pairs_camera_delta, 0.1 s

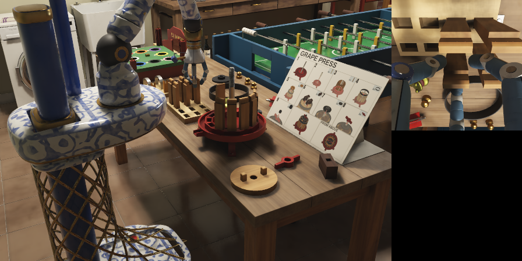R -1 -203 1727, 4 89 45, 8 -45 89, 34, tips 0 -24 147, 22 13 147, -22 13 147. Base. Camera 707, -4 -89 -45

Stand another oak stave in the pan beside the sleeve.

position x=+0 y=+0 z=+0 grip=-7 thumb thumb_x=+0 thumb_y=+6 thumb_z=+0 index index_x=-3 index_y=-2 index_z=+1 middle middle_x=+3 middle_y=-2 middle_z=+1 | base forward=+0 left=+0 turn_left=+0.0
